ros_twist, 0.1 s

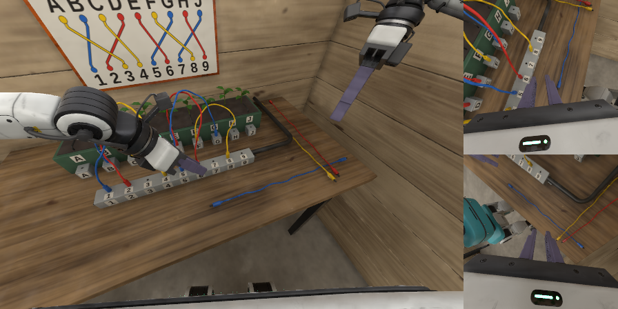R 475 -290 236, -27 27 -92, 66 -64 -38, 23. L 417 80 112, 27 -44 -86, -73 -68 12, 23. Base. Camera 149 -3 463, 67 -3 -74, -4 -100 0

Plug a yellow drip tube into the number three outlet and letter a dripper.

right_twist: {linear: {x: -0.043, y: -0.117, z: -0.203}, angular: {x: -0.65, y: 0.30, z: -0.31}}
right_gripper: {position: 0.023}
left_twist: {linear: {x: -0.055, y: 0.000, z: -0.015}, angular: {x: -0.20, y: -0.15, z: -0.47}}
left_gripper: {position: 0.023}
cmd_vel: {linear: {x: 0.000, y: 0.000}, angular: {z: 0.00}}
